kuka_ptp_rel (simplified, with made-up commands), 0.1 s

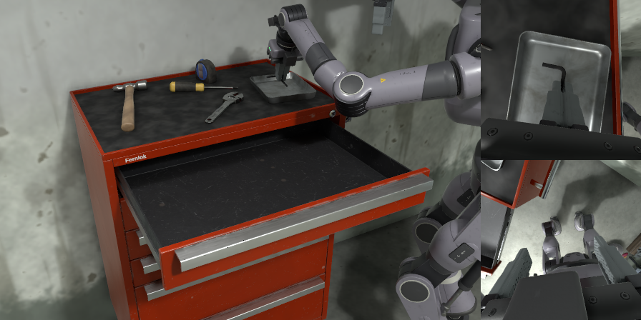R joints 122 5 -83 85 -58 101 -95, 341 22 304, 0 0 -100, 0 -100 0, 94. L joints 73 22 -48 74 -113 92 -7, 594 126 158, 28 -34 -90, -74 -67 2, 4. Torso joints 359. Camera 72 1397 628, 40 -78 -48, -89 -45 -2

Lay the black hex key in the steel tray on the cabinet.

L: PTP_REL {A1 -0.45, A2 0.10, A3 -0.13, A4 0.13, A5 -0.16, A6 -0.41, A7 -0.06}
L: GRIP(0.0)
